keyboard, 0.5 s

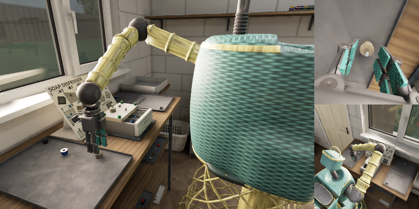R -253 440 639, 0 100 0, 33 0 94, 44. Base. Camera 1397, 0 37 93, 100 1 0

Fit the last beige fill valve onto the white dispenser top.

> f32
